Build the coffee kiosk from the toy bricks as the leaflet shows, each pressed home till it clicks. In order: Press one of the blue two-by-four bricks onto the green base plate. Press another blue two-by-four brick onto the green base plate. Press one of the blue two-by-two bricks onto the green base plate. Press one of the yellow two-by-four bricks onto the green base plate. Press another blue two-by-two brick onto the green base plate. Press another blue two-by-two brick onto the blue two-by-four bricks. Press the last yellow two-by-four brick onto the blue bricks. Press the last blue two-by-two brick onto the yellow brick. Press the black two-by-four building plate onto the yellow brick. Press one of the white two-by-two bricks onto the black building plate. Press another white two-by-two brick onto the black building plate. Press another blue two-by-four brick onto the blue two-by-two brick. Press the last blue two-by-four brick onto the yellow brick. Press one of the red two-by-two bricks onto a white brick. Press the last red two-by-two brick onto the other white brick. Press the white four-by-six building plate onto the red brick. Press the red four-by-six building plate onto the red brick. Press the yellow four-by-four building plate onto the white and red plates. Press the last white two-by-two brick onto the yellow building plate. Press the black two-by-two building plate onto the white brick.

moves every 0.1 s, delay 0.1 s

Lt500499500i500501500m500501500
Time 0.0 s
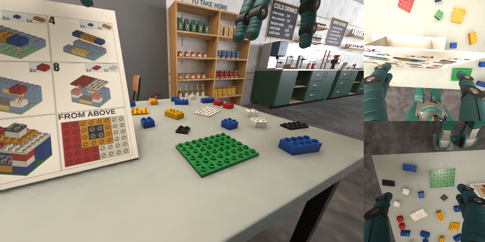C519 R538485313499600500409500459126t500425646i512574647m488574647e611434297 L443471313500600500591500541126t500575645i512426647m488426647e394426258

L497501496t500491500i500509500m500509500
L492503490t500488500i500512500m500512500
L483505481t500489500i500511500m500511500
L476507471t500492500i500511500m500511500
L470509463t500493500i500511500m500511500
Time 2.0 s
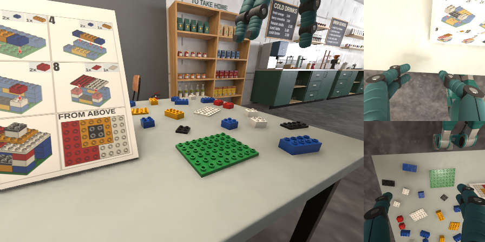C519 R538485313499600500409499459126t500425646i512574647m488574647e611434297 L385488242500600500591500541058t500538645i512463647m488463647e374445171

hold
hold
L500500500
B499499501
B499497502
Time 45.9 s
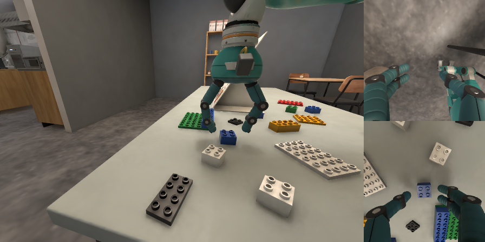C519 R524527319500600499401500516052t500465646i512534647m488534647e599459319 L385488242500600500591500541060t500539645i512462647m488462647e374446170

R500508500t500503499i500497499m500498499
R500504500t500512497i500491498m500491498
Rt500504499i500497499m500497499
Rt500510498i500492499m500492499
Rt500496502i500502501m500502501
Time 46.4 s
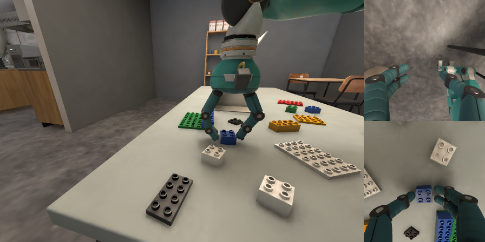C519 R524531319500600500401500516034t500475644i512526646m488526645e598461320 L385488242500600500591500541060t500539645i512462647m488462647e374446170

Rt500500501i500498501m500498501
Rt500497502i500497501m500497501
R501500500m500494500
Ri500495500
R501498500i500495500m500496500
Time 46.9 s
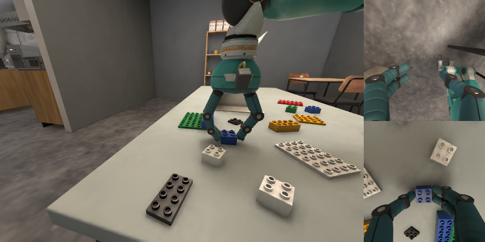C519 R525531319500600500401500516031t500473646i512522647m488522646e599461320 L385488242500600500591500541060t500539645i512462647m488462647e374446170

R500491500t500501499i500498500m500499500
R499482502t500505498i500498499m500498499
R495475513t500510497i500496498m500496498
R489473526500501499500t500511497i500494498m500494498
R482483541
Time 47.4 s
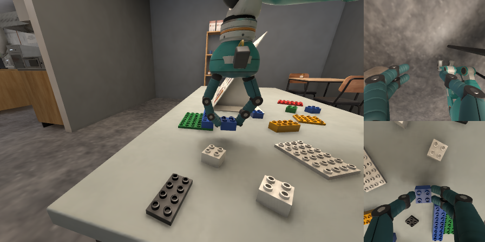C519 R523522323500600500401500517028t500475645i512520646m488520646e598458320 L385488242500600500591500541060t500539645i512462647m488462647e374446170

R478495552500501500500i500493498m500493498e476506516
R477501557501502500500e470507517
R477502557501502500500
R478503552501502500500
R481504546
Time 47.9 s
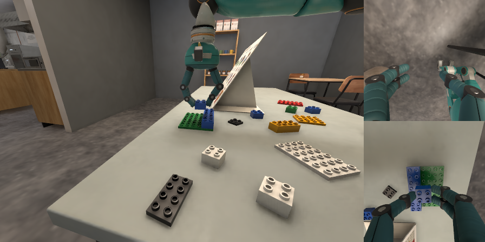C519 R511520351500600499402501520027t500476645i512520646m488520646e584462328 L385489242500600500591500541060t500539645i512462647m488462647e374446170

R487506534502501500500
R492508521
R496505510
hold
hold
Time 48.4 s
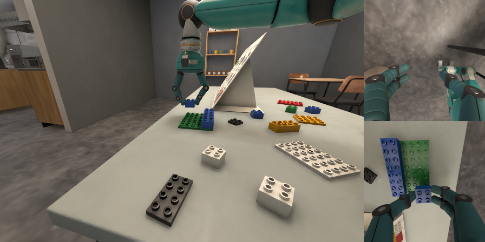C519 R506523364500600500402500521027t500476645i512520646m488520646e573466332 L385489242500600500591500541060t500539645i512462647m488462647e374446170

hold
R500502500500500501500t500513496i500489496m500490497
R500505500499500502500t500515495i500487495m500488496
R501509500t500516495m500487496
R501512500i500487496
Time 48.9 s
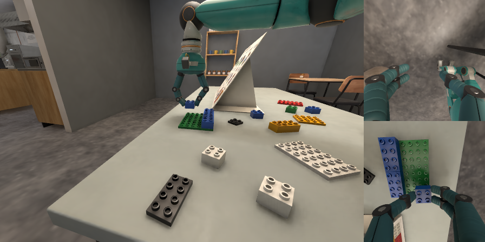C519 R506524364499600499402499521026t500476645i512520646m488519646e574467332 L385489242500600500591500541060t500539645i512462647m488462647e374446170

R500511501
R500509501
R499506500
R498503499
R500501499
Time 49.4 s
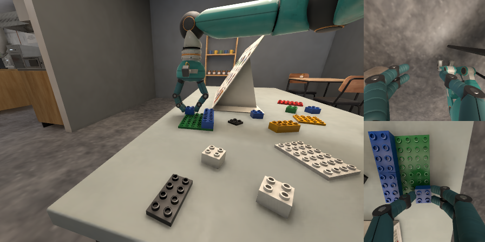C519 R506529365499600499402499521026t500476645i512519646m488519646e574469332 L385489242500600500591500541060t500539645i512462647m488462647e374446170

R502501499
R502502500
R500504501
R500508501
R500512500
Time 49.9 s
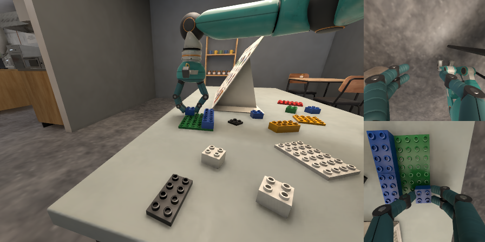C519 R506529365498600499402499521026t500476645i512519646m488519646e574469332 L385489242500600500591500541060t500539645i512462647m488462647e374446170

R500512500
hold
R500510500499500500500
hold
Rt500513496i500491498m500492498
R500507500t500504499i500497499m500497499
R500505500t500499500i500501500m500501500e501498500
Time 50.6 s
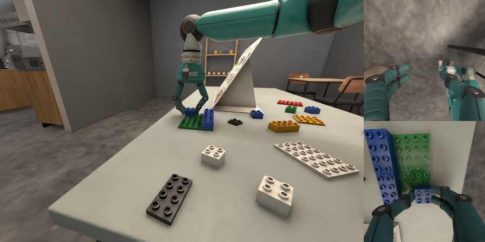C519 R506530365498600499402498521026t500476645i512519646m488519645e574470332 L385489242500600500591500541060t500539645i512462647m488462647e374446170

R500503500t500498500i500502500m500502500
R500501500t500497500i500503500m500503500
R500499500t500496500i500504500m500504500
R500496500t500487501i500514501m500514501
R500489500t500487501i500516501m500516501
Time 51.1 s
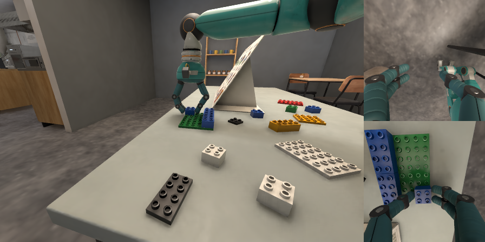C519 R506530364498600499402499521034t500471645i512523646m488523646e574468332 L385488242500600500591500541060t500539645i512462647m488462647e374446170

R502483500500501500500t500491501
R511481495500506500500
R522482489500513500500m500503500
R536489483500522500500
R546497478499529499500
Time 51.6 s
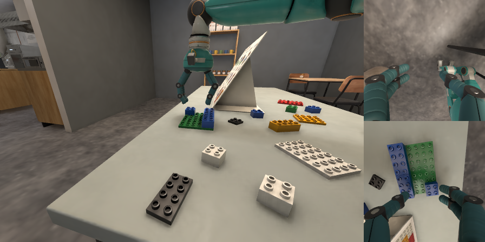C519 R513521361498600500406498535060t500461646i512538647m488538647e580464330 L385488242500600500591500541060t500539645i512462647m488462647e374446170

R551501476499532499500
R551501475500532500500
R551501475499531500500
R551501475499531499500
R550501476499532499500
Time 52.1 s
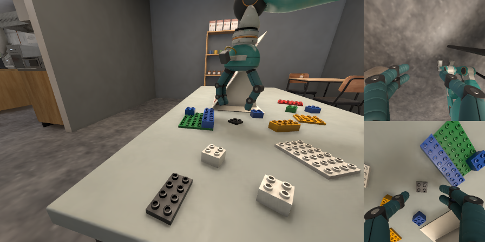C519 R541521348499600500443499582060t500460646i512538647m488538647e605455314 L385488242500600500591500541060t500539645i512462647m488462647e374446170

R549501477499531500500
R544502479499527500500
R536504482499521499500
R525506488500511499500
R516507493
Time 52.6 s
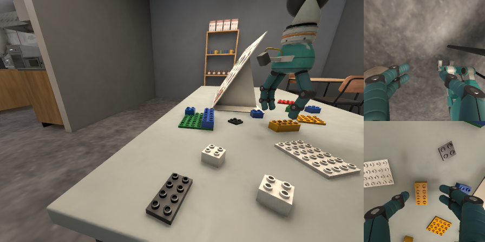C519 R565522336500600500488500599060t500460646i512538647m488538647e618439292 L385488242500600500591500541060t500539645i512462647m488462647e374446170

R508505497
hold
R500500500
hold
Rt500504500i500496500m500496500
R500503501t500505500i500495500m500495500
R500506501t500505500i500495500m500495500
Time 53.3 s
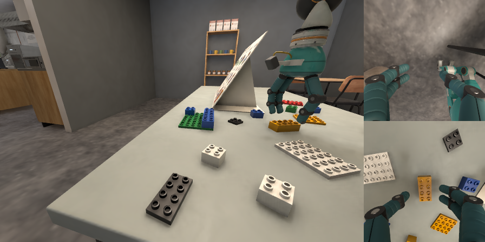C519 R567524335500600500489500599057t500462646i512537647m488537647e618437288 L385488242500600500591500541060t500539645i512462647m488462647e374446170

R500511500t500506500i500495500m500495500
R500514500t500506500i500495500m500495500
R500512500t500502499i500498500m500499500
R500508500500500501500t500508498i500494499m500494499
Rt500504499i500497499m500498499
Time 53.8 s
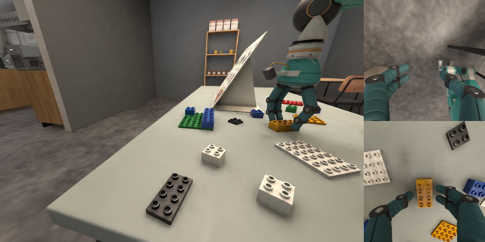C519 R567530335500600500489500599044t500469646i512531647m488531647e618438290 L385488242500600500591500541060t500539645i512462647m488462647e374446170

Rt500508499i500494499m500494499
R500500500t500497501i500501501m500500501
Ri500501501m500501501
Rt500502501i500497501m500498501
R500500501t500506500i500489500m500489500
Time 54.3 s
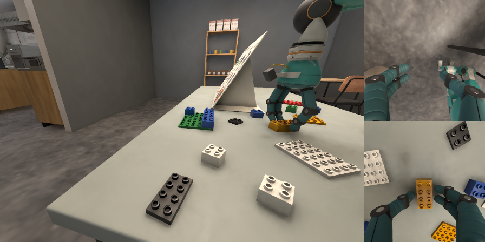C519 R567531335500600500489500599039t500471645i512528647m488528647e618438290 L385488242500600500591500541060t500539645i512462647m488462647e374446170

Rt500502500i500498500m500498500
Rt500505499i500495499m500495499
R500499500t500509497i500494498m500495498
R500492500t500511497i500492498m500493498
R499484501i500492497m500492498
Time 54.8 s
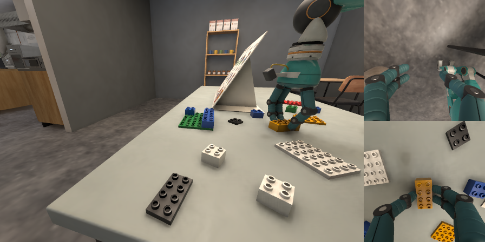C519 R568530335499600500489500599028t500477645i512522647m488522646e618439291 L385488242500600500591500541060t500539645i512462647m488462647e374446170

R492476503500496500500e502502499
R482473505500491500500
R467482509500481499500
R453494512499471499500
R446499515500467500500
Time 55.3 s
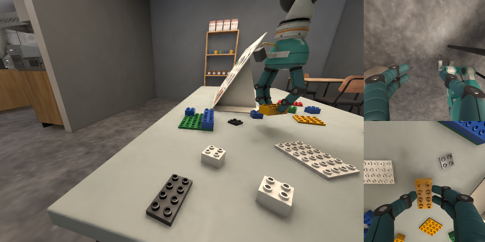C519 R556520339500600500467500595027t500477645i512521646m488522646e617441294 L385489242500600500591500541060t500539645i512462647m488462647e374446170

R445501515500468500500
R445501515500468500500
R445501514501467500500
R445501514501468500500
R446501514500469500500e453516530
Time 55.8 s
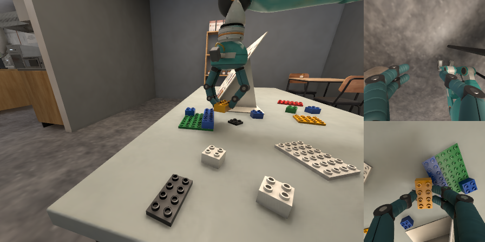C519 R526520347500600500418500557027t500477645i512521646m488522646e599458319 L385489242500600500591500541060t500539645i512462647m488462647e374446170

R452502513500473500500
R461503510501478500500
R473505507501488500500
R483506505
R492505502
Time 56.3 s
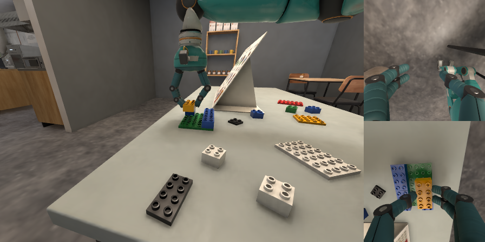C519 R504521352501600500402501522027t500477645i512521646m488522646e577465331 L385489242500600500591500541060t500539645i512462647m488462647e374446170

hold
hold
hold
R502502500t500512496i500491498m500491497
R502504499501501500500t500521492i500484495m500484495
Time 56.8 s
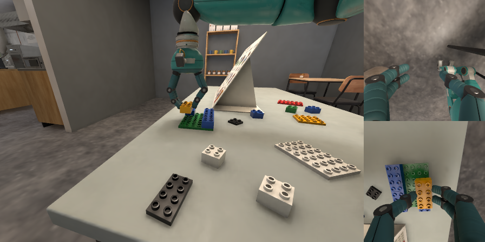C519 R503522352501600500403501522027t500477645i512521646m488522646e575466332 L385489242500600500591500541060t500539645i512462647m488462647e374446170

R502508499t500527488i500479493m500479492
R501511500500500500500i500479492
R500511500m500479492
R500509500i500479492
R500506501
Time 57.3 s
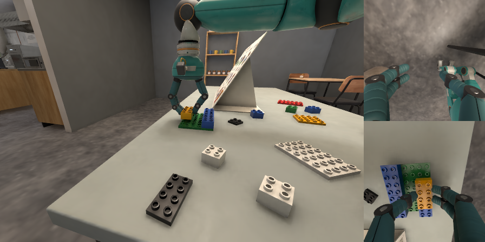C519 R504527352501600501403501523025t500479645i512521646m488521646e576468331 L385489242500600500591500541060t500539645i512462647m488462647e374446170

R499503503
R500501502
R502501500
R501502499
R500503499
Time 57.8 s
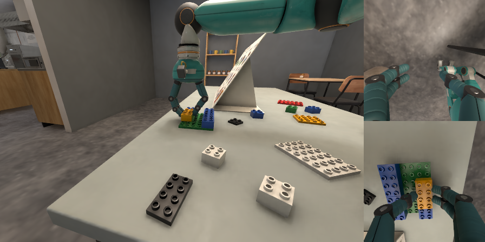C519 R504529353501600501403500523025t500479645i512521646m488521646e576469331 L385489242500600500591500541060t500539645i512462647m488462647e374446170

R500507499
R500511499
R500513499
R500515500
R500515500
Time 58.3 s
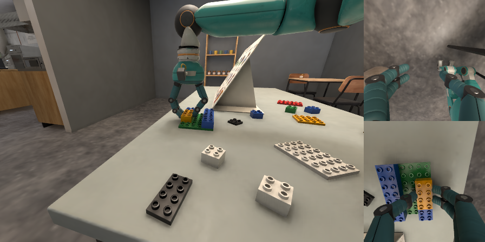C519 R504530353500600502403500523025t500479645i512521646m488521646e576469332 L385489242500600500591500541060t500539645i512462647m488462647e374446170

R500516499
hold
R500516499
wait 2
R501512499t500514495i500490497m500490497
R501508499t500501500i500500501m500500501
R501504499t500499500i500501500m500501500
R501500499t500498500i500502500m500502500
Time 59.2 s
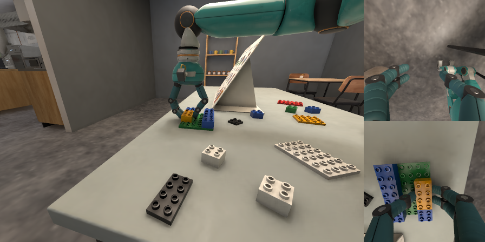C519 R504530353500600501403500523027t500476645i512521646m488521646e576470331 L385489242500600500591500541060t500539645i512462647m488462647e374446170

R500498499t500496500i500503500m500503500
R500495500t500492500i500509500m500508500
R499489500t500485501i500515501m500515501
R502483500500501500500t500488501
R515480499500505500500
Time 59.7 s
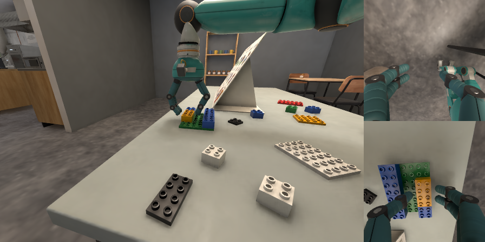C519 R504527353501600501403500523050t500465645i512532646m488532646e576469331 L385488242500600500591500541060t500539645i512462647m488462647e374446170

R531481497500510500500i500504500m500504500
R546489496500514500500e541482482
R555498495499517501500
R558501495499518501500
R558501495500518500500
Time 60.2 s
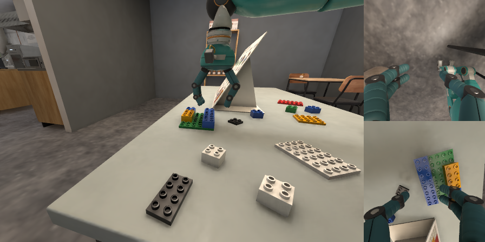C519 R526520351500600501411499546060t500461646i512538647m488538646e593460323 L385488242500600500591500541060t500539645i512462647m488462647e374446170

R558501495500518500500
R558501495499518500500
R558501496499518500500
R558501498500518500500
R557500506500518500500
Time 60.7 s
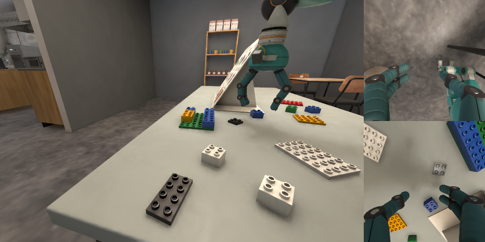C519 R559521348500600501432499573060t500461646i512538647m488538646e613447303 L385488242500600500591500541060t500539645i512462647m488462647e374446170

R555500515500519500500
R553501522500518500500
R553502525500518500500
R553501526500518499500
R553500526500518499500
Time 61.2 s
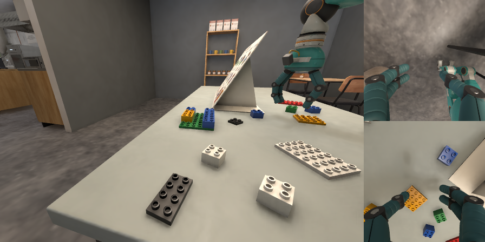C519 R589521358499600500462499592060t500461646i512538647m488538646e617440292 L385488242500600500591500541060t500539645i512462647m488462647e374446170

R552501526500518499500
R551501526501518499500
R547502523501516499500
R541504520500513499500
R529506514500507499500
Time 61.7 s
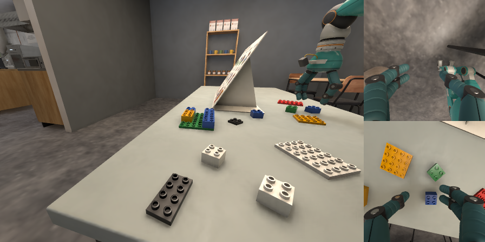C519 R617522372500600500494500600060t500461646i512538647m488538646e616445297 L385488242500600500591500541060t500539645i512462647m488462647e374446170

R518507509
R508504504
hold
R500500500
hold
R500501500500501500500t500504500i500496500m500496500
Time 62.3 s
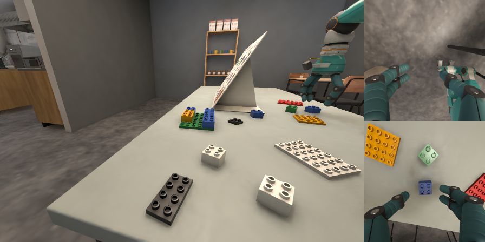C519 R623524375500600500498500600060t500461646i512538647m488538646e615450302 L385488242500600500591500541060t500539645i512462647m488462647e374446170

R499503501t500505500i500495500m500495500
R499506502t500505500i500495500
R499511501t500505500i500495500m500495500
R499515500t500505500i500495500m500495500
R500513500t500502500i500499500m500499500
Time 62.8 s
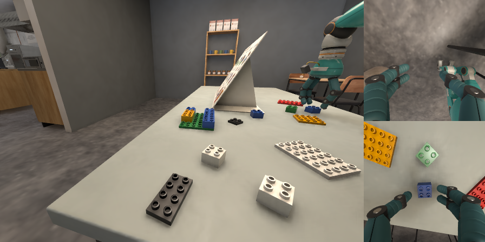C519 R623528375500600500498500600049t500467646i512532647m488533647e614451303 L385488242500600500591500541060t500539645i512462647m488462647e374446170

R500508500t500508498i500494499m500495499
R500504500t500502500i500498500m500498500
Rt500507498i500494499m500494499
Rt500498501i500500501m500500501
Ri500501500
Rt500502501i500497501m500497501
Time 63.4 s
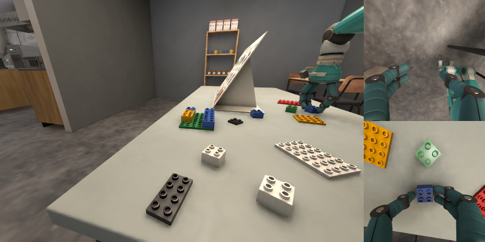C519 R623531375500600500498500600038t500473645i512527646m488528646e614452303 L385488242500600500591500541060t500539645i512462647m488462647e374446170

R500500501t500510500i500489500m500489500
R500500502t500504499i500497499m500497499
Rt500502500i500497500m500497500
R499498500t500503499i500498499m500498499
R500491500t500507498i500494499m500494499
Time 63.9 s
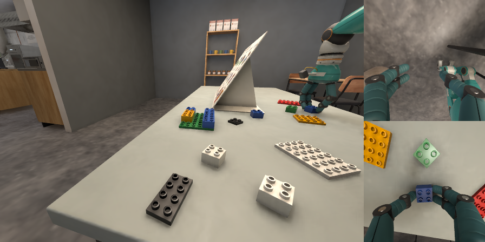C519 R623531376500600500498500600030t500476645i512523647m488523647e614453304 L385488242500600500591500541060t500539645i512462647m488462647e374446170

R498482499t500511497i500492498m500491498
R489475495500497500500i500492498
R478472489500492500500
R463482481500487501500
R451495475499484501500
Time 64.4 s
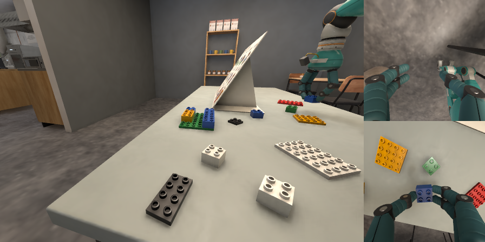C519 R616520372500600501490499599027t500478645i512522647m488522647e615447299 L385488242500600500591500541060t500539645i512462647m488462647e374446170

R446500474499482500500
R445501474499481500500
R445501474500481501500
R445500474500481501500
R445500477499481501500
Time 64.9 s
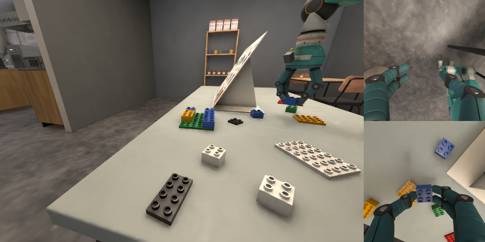C519 R586520358500600501456500590027t500478645i512522647m488522647e617439293 L385488242500600500591500541060t500539645i512462647m488462647e374446170

R443501482499482501500
R442501487499482501500
R441501490499481501500
R441501490500481500500e482528533
R440500490500481500500e476527535
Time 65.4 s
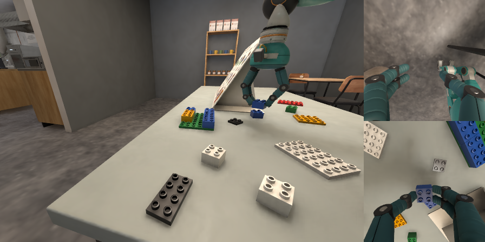C519 R554520349500600500427500568027t500478645i512522647m488522647e613448302 L385488242500600500591500541060t500539645i512462647m488462647e374446170

R441500491500482500500
R441501490500482500500
R441501490500481501500
R442500491500482501500
R446501491500483500500
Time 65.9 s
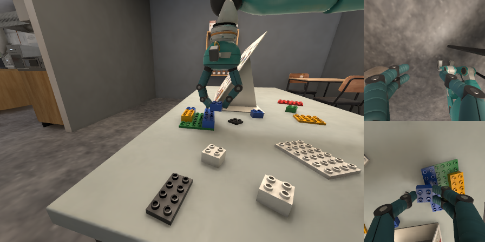C519 R521520344500600500408500538027t500478645i512522647m488522647e596463322 L385488242500600500591500541060t500539645i512462647m488462647e374446170

R453503492500486500500e458511519
R467506495500492501500
R480507497
R491505498
R497501500500500500500
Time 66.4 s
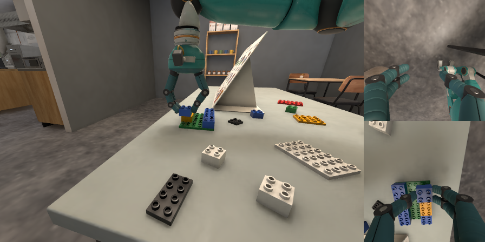C519 R501522341499600500403500522027t500478645i512522647m488522647e576470331 L385489242500600500591500541060t500539645i512462647m488462647e374446170

R500500500
hold
hold
hold
R501502500501500500500t500514495i500489497m500488496
R502504499502500500500t500516494i500487496m500486495
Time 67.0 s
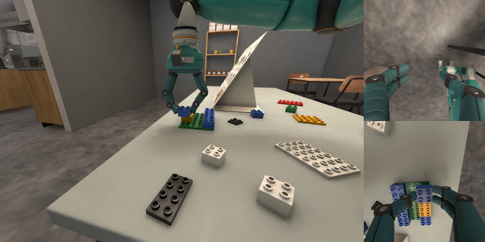C519 R501523341500600499403500522027t500478645i512522647m488522647e576470331 L385488242500600500591500541060t500539645i512462647m488462647e374446170

R501508499t500517494
R500511500i500487496m500486495
R500511500
R501509500
R501506501
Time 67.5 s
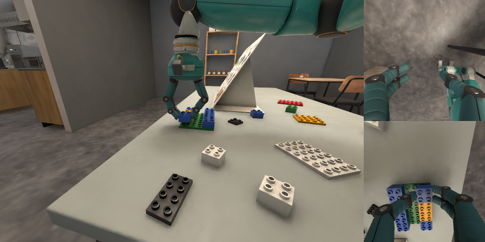C519 R502527341500600501403499522026t500478645i512521646m488521646e576472331 L385488242500600500591500541060t500539645i512462647m488462647e374446170

R501503502
R500501502
R498501501
R499502500
R500503499
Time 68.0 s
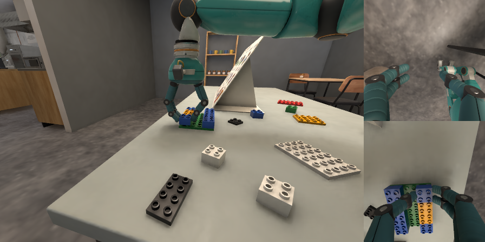C519 R502529341500600501403499522026t500478645i512521646m488521646e576473331 L385488242500600500591500541060t500539645i512462647m488462647e374446170

R501507499
R501511499500500500500
R501510499
R501508499
hold
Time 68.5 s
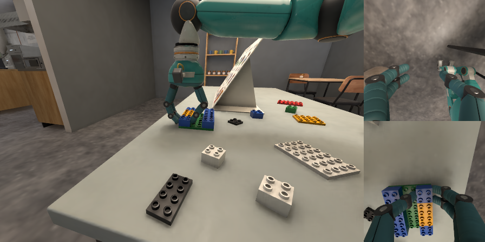C519 R502530342499600502403499523026t500478645i512521646m488521646e576474331 L385489242500600500591500541060t500539645i512462647m488462647e374446170

hold
R501506499t500508497i500493498m500493498
R501504499t500501500i500499500m500499500
R501503499t500498500i500501500m500501500
R501501499t500497500i500503500m500503500
R501499499t500496500i500504500m500504500
R500497500t500492500i500508500m500508500
R500490500t500485500i500514500m500514500
R502483500
